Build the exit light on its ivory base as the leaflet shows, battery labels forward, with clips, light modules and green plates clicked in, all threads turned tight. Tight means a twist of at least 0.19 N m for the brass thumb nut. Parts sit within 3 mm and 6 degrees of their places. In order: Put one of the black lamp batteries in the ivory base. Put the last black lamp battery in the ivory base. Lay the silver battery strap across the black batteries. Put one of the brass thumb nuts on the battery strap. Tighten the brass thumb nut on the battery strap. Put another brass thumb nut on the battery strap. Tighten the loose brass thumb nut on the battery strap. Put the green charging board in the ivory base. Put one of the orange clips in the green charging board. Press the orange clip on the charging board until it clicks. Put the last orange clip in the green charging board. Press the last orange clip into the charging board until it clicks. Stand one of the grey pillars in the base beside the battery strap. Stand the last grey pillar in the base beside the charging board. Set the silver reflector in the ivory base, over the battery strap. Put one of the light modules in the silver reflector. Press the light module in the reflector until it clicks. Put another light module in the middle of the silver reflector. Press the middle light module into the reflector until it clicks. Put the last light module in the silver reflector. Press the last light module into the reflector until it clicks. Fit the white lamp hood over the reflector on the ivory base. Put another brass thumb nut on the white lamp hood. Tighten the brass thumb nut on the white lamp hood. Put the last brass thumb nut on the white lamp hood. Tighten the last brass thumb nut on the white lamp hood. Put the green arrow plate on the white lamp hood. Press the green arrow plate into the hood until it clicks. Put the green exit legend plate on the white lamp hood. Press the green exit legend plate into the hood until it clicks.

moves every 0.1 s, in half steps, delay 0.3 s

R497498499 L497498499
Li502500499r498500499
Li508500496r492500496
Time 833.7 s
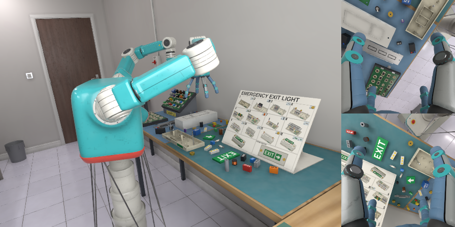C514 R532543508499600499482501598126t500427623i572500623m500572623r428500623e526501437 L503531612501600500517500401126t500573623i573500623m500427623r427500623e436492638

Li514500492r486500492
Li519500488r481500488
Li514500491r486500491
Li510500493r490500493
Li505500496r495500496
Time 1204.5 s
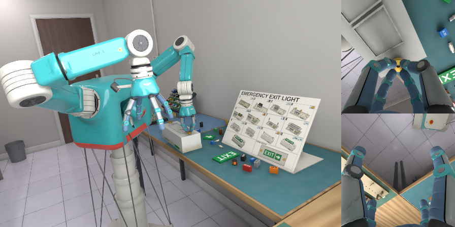C514 R481542410500600500585500553126t500427623i572500623m500572623r428500623e413504390 L515591529500600500574500568013t500513623i513500623m500487623r487500624e522487581

L499506503501620502500e518526514
L499506503500624500500
L499506503500622500500
L499506503500620500500m500499501
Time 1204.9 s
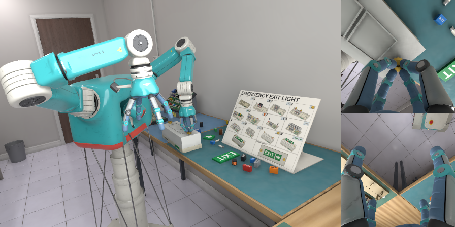C514 R481542410500600500585500553126t500427623i572500623m500572623r428500623e413504390 L515591528500600500599500516012t500513623i513500623m500488623r488500623e524490583

L499506503500622500500i500500501
L499506503500622500500m500498501e512524510
L501506502500622500500r498500501
L501506502500622500500
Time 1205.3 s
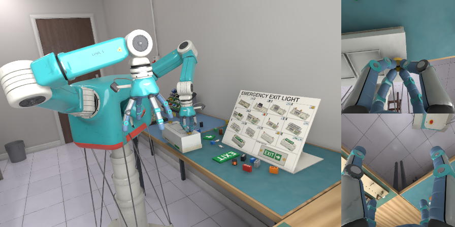C514 R481542410500600500585500553126t500427623i572500623m500572623r428500623e413504390 L515591529500600500582500442012t500513623i513500623m500488623r488500623e527494585

L501506502501622502500e510522506
L500506500501622502500i501500501
L498506501500622500500
L498506501498620501500e507516505
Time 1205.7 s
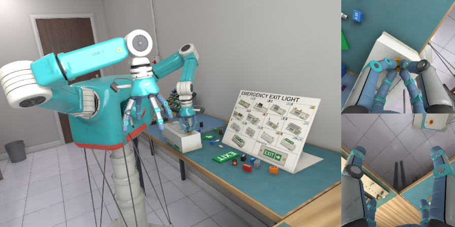C514 R481541410500600500585500553126t500427623i572500623m500572623r428500623e413505390 L515591529500600500495500400012t500513623i512500623m500488623r488500623e529498588

L498506501501622502500i502500501m500498501
L498506501501622502500
L498506501501620502500m500497501
L498506501501620502500r498500501e506516504
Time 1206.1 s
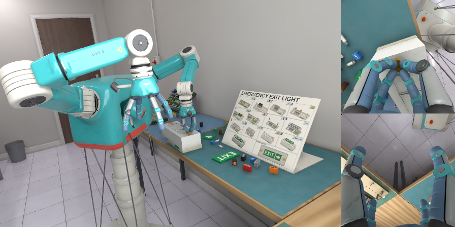C514 R481541410500600500585500553126t500427623i572500623m500572623r428500623e413504390 L515591529500600500426500433012t500513623i512500623m500488623r487500623e530501590

L498506501501622502500i503500501
L498506501499622503500
L498506501499622503500e505514506
L498506501500620500500i503500502
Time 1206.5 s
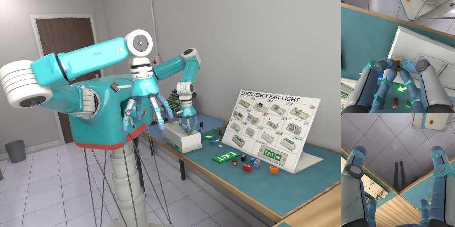C514 R481542410500600500585500553126t500427623i572500623m500572623r428500623e413504390 L515591529500600500401500515012t500513623i512500623m500488623r487500623e531504591

L498506501500622500500i503500502
L498506501501622502500i504500502m500497502
L498506501501614502500r498500502e504512498
L498506501501570502500
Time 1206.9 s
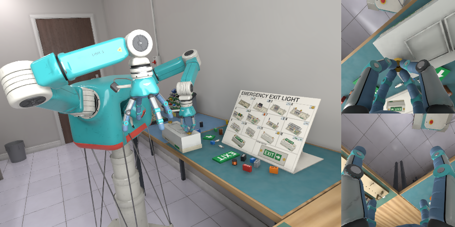C514 R481542410500600500585500553126t500427623i572500623m500572623r428500623e413504390 L515591529501600500449500586012t500513623i512500623m500487623r487500623e532506592

L498506501500528500500
hold
Li504500502
L498506501501492502500
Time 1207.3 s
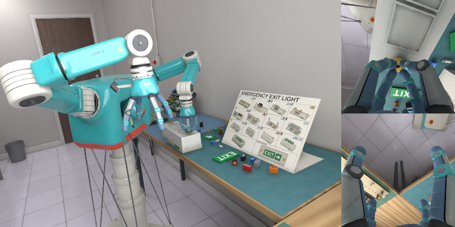C514 R481541410500600500585500553126t500427623i572500623m500572623r428500623e413504390 L515591529500600500511500599012t500513623i512500623m500487623r487500623e532508593

L498496501501452502500
L499486503500408500500r498500501
L501488502500386500500i501500500m500499500e495484498
L498496501500382500500i498500499m500502499r501500499e495484494
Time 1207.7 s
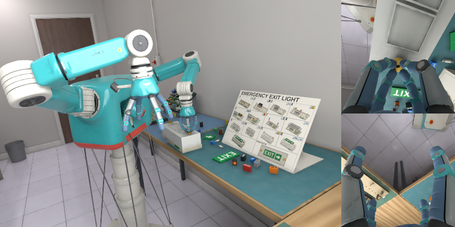C514 R481542410500600500585500553126t500427623i572500623m500572623r428500623e413504390 L515591529500600500505500600013t500513623i513500624m500487623r487500624e532508593

L498498501502382499500
L500498500500380500500i498500499
L500498500499380498500e495486494
L498498501501382497500
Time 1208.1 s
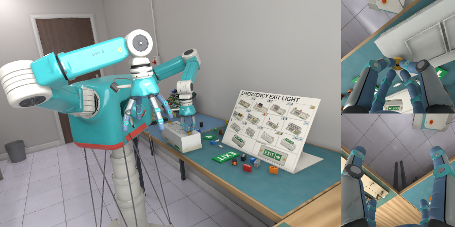C514 R481542410500600500585500553126t500427623i572500623m500572623r428500623e413504390 L515590529500600500429500571014t500513623i515500624m500486624r486500624e532505592

L497496499500382500500
L500496500500382500500e494482496
L501498502499382498500
L498498501501380497500
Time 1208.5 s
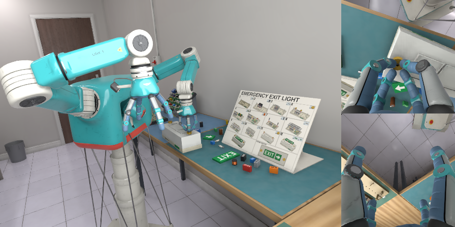C514 R481541410500600500585500553126t500427623i572500623m500572623r428500623e413504390 L515590529500600500401500489013t500513623i513500623m500487624r487500623e531502591

L498498501500380500500e493484490
L498498501500380500500
L498496501499382498500
L498498501500382500500e489482487
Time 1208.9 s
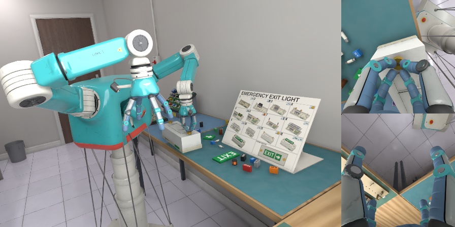C514 R481541410500600500585500553126t500427623i572500623m500572623r428500623e413504390 L515590529500600500446500416013t500513623i513500623m500487624r487500623e529499589

L498498501500380500500
L500496500502382499500
L498496501502382499500
L498498501499382498500e484476481
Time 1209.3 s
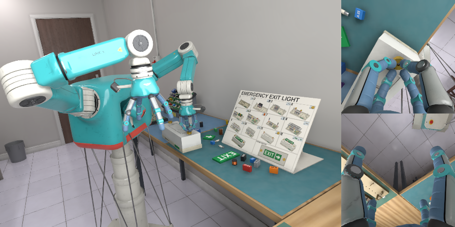C514 R481542410500600500585500553126t500427623i572500623m500572623r428500623e413504390 L515590529500600500532500405013t500513623i513500623m500487624r487500623e527495587

L498498501499380498500
L497496499500382500500
L500498500500382500500
L500502500502382499500e477474471
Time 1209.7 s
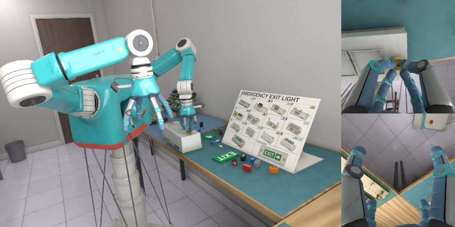C514 R481541410500600500585500553126t500427623i572500623m500572623r428500623e413504390 L515590529500600500594500465013t500513623i513500623m500487624r487500623e525490584

L498504501502382499500
L498506501499398498500
L498506501500478500500
L498504501500568500500
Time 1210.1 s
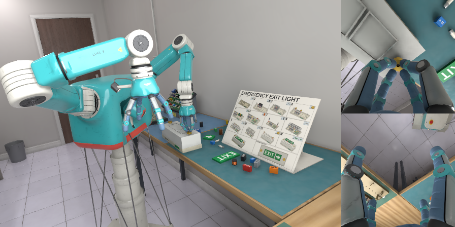C514 R481542410500600500585500553126t500427623i572500623m500572623r428500623e413504390 L515590529500600500586500550013t500513623i513500623m500487624r487500623e520485579

L499504503500612500500
L499504503501622502500
L499504503501622502500
L499504503500620500500
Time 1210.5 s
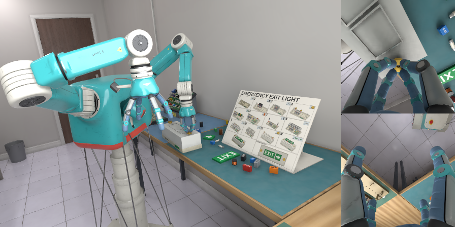C514 R481541410500600500585500553126t500427623i572500623m500572623r428500623e413504390 L515591529500600500588500548012t500513623i513500623m500488623r487500623e519484577

L498504501500620500500e515524513
L498504501500622500500m500499500
L500504500500622500500
L500504500501622502500
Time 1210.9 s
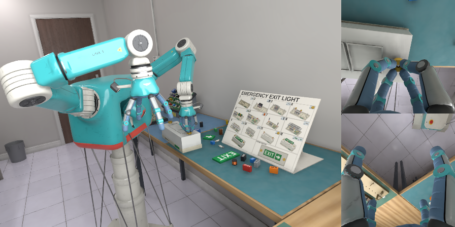C514 R481542410500600500585500553126t500427623i572500623m500572623r428500623e413504390 L515591529500600500592500462012t500513623i513500623m500488623r488500623e524490583

L500504500501620502500e512520512
L498504501498622501500
L498504501498622501500
L499504503501622502500e511522508
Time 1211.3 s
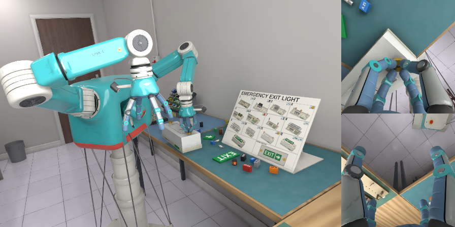C514 R481541410500600500585500553126t500427623i572500623m500572623r428500623e413504390 L515591529500600500528500404012t500513623i513500623m500487623r488500623e527495586

L501504502501622502500r498500501
L498504501500622500500m500500501
L498504501500622500500e507518505
L498504501501622502500i501500501
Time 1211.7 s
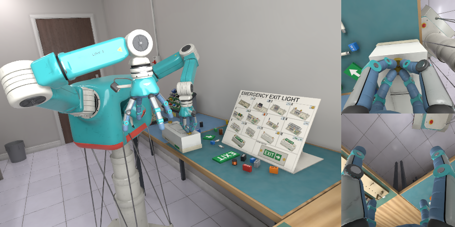C514 R481541410500600500585500553126t500427623i572500623m500572623r428500623e413504390 L515591529500600500443500418012t500513623i512500623m500487623r488500623e529498588

L498504501501622502500
L498506501499622503500r498500501e507518505
L498506501499622503500
L498506501501622502500
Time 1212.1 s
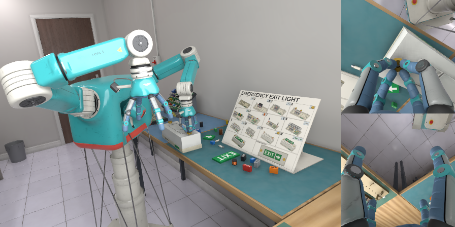C514 R481542410500600500585500553126t500427623i572500623m500572623r428500623e413504390 L515591529500600500400500493012t500513623i512500623m500487623r488500623e530502590

L498506501501620502500i502500501m500499501r498500501e505516502
L498506501501620502500
L498506501500622500500
L498506501500614500500
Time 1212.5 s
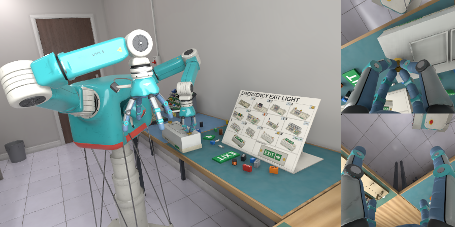C514 R481542410500600500585500553126t500427623i572500623m500572623r428500623e413504390 L515591529500600500432500573012t500513623i512500623m500488623r488500623e532505591

L498506501501572502500i503500501e503508501
L499506503501528502500
Lm500498501
Li503500502r497500502
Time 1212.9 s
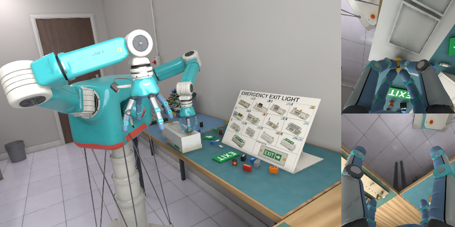C514 R481542410500600500585500553126t500427623i572500623m500572623r428500623e413504390 L515591529501600500507500600012t500513623i512500623m500488623r487500623e532507592

L499504503500494500500
L498494501502452499500
L499486503502408499500
L500488500500388500500i502500500r499500500e495482498
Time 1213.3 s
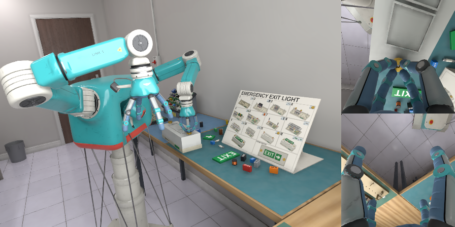C514 R481541410500600500585500553126t500427623i572500623m500572623r428500623e413504390 L515591529500600499512501599012t500513623i512500623m500488623r488500623e532507592

L498496501500384500500i499500499m500501500r501500499e496484495
L498498501500382500500r502500499
L500498500499382498500m500501499
L500498500499382498500e495486494
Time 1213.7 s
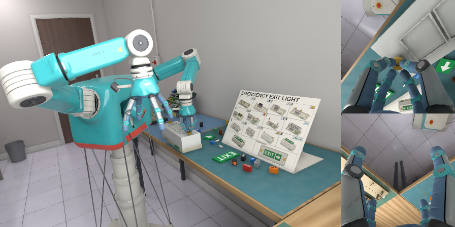C514 R481541410500600500585500553126t500427623i572500623m500572623r428500623e413504390 L515590529500600500448500585013t500513623i515500624m500486624r485500624e531504592

L498498501500382500500
L498496501500382500500e493486490
L498498501500382500500
L498498501500382500500e491482491
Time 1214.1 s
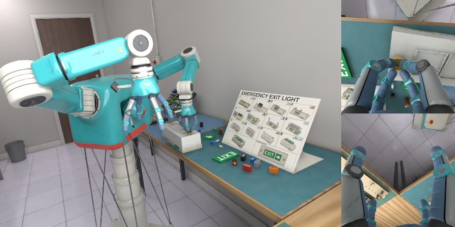C514 R481542410500600500585500553126t500427623i572500623m500572623r428500623e413504390 L515590529500600500401500514012t500513623i514500624m500488623r487500624e531502591

L498498501501382497500
L500496500501382497500
L498496501500384500500
L498498501500384500500e490480489
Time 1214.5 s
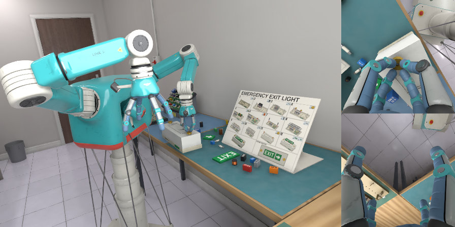C514 R481542410500600500585500553126t500427623i572500623m500572623r428500623e413505390 L515590529500600500434500425012t500513623i514500624m500488623r487500624e528497588

L500498500499382498500
L500496500499384498500
L498498501500384500500e486478485
L498500501500382500500
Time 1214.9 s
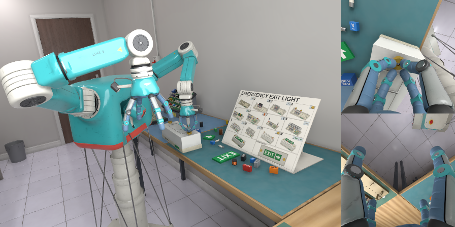C514 R481541410500600500585500553126t500427623i572500623m500572623r428500623e413504390 L515590529500600500505500400012t500513623i514500624m500488623r487500624e527495587

L498500501502384499500
L498504501502384499500
L500506500499398498500e483480475
L498506501500480500500
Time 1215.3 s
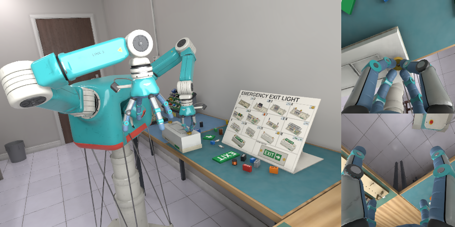C514 R481542410500600500585500553126t500427623i572500623m500572623r428500623e413505390 L515590529500600500580500440012t500513623i514500624m500488623r487500624e524490584

L498504501500568500500
L499504503501608502500i499500499r499500500
L499504503501618502500e519526515
L499504503500620500500m500499501r498500501
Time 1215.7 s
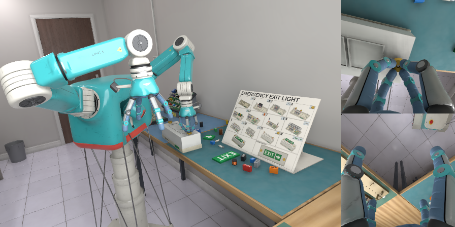C514 R481541409500600500585500553126t500427623i572500623m500572623r428500623e413504390 L515591529500600500597500475012t500513623i514500624m500488623r489500623e522487580

L499504503500620500500
L499504503500620500500i498500500r497500502
L499504503500618500500e512522510
L499504503500620500500
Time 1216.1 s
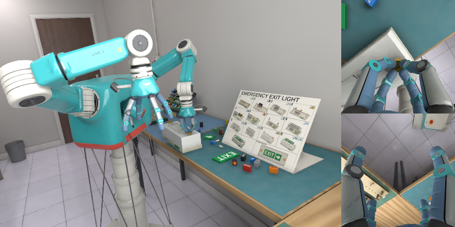C514 R481542410500600500585500553126t500427623i572500623m500572623r428500623e413504390 L515591529500600500544500410012t500513623i514500623m500488622r489500622e525492584

L499504503501620502500m500498502r496500502
L499504503501618502500i498500499e510524506
L499504503500620500500
L498504501500620500500i497500499r496500502e508518507
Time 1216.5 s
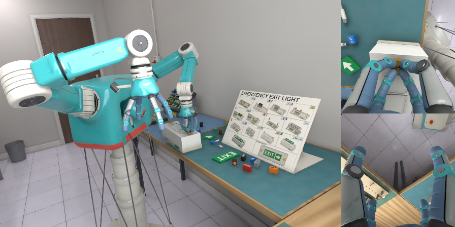C514 R481542410500600500585500553126t500427623i572500623m500572623r428500623e413504390 L515591529500600500459500409011t500513623i514500624m500488623r489500623e528496587

L498506501501618502500m500497502r495500502
L498506501501620502500
L498504501499620503500i497500498e507520505
L499504503501620502500m500496502r495500502
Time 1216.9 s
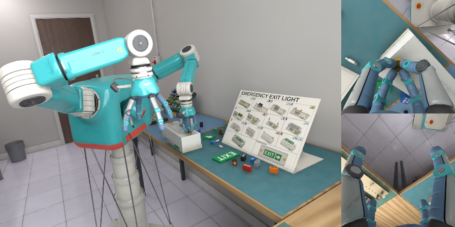C514 R481542410500600500585500553126t500427623i572500623m500572623r428500623e413504390 L515591529501600500404501474011t500513623i514500624m500488623r488500623e530500589

L499506503501620502500
L499506503501620502500r495500502e505518502
L499504503501620502500i496500498m500495502
L498504501501620502500
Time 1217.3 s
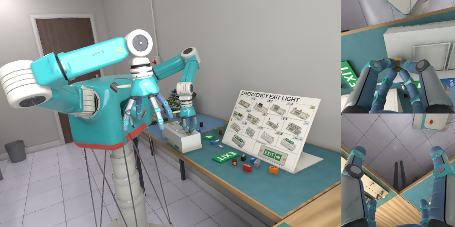C514 R481541410500600500585500553126t500427623i572500623m500572623r428500623e413504390 L515591529501600500418500557011t500513623i514500623m500489623r488500623e531503590

L498506501501612502500e505516502
L501506502500570500500
L498506501500526500500i501500501
Lm500495502r502500499
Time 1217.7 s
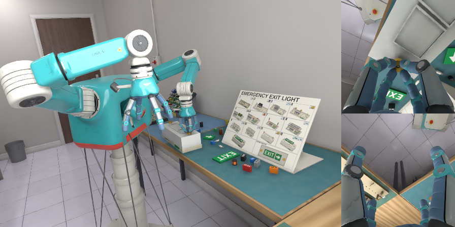C514 R481541410500600500585500553126t500427623i572500623m500572623r428500623e413504390 L515591529500600500492500600012t500513623i512500623m500488623r487500623e532506592

L497504504m500494503
L497502504t500504500i507500501m500489503r499500499
L497498504t500513499i516500501m500480502r491500499
L496494502501496502500t500512500i518500501m500478502
L497492499500460500500t500507500m500485501
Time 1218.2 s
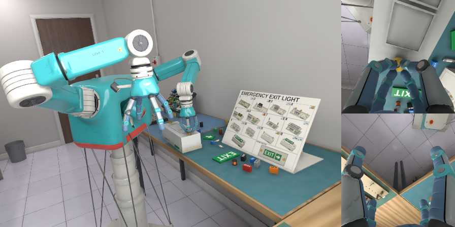C514 R481542410500600500585500553126t500427623i572500623m500572623r428500623e413504390 L516592528501600499512501599011t500513623i511500622m500488622r485500624e532506592

L498494501500422500500t500501500i503500500m500500499e496488495
L498496501500406500500i498500500m500506499
L498498501502404499500
L500498500502402499500
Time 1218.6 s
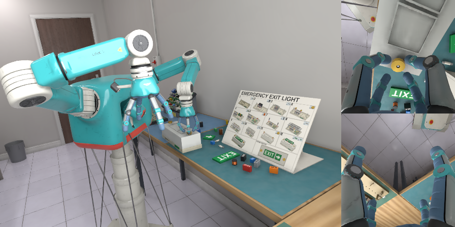C514 R481542410500600500585500553126t500427623i572500623m500572623r428500623e413504390 L515591529500600500500500600042t500525623i526500623m500470624r478500623e532506592

L500498500499402498500e495486494
L498506501499402498500
L496512502500408500500
L498514501500442500500
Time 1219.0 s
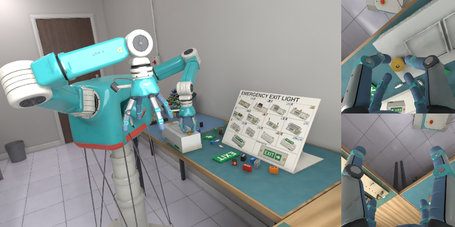C514 R481541410500600500585500553126t500427623i572500623m500572623r428500623e413504390 L515591529500600500434499575036t500524623i525500623m500475623r476500623e531504591

L500512500500480500500
hold
hold
hold
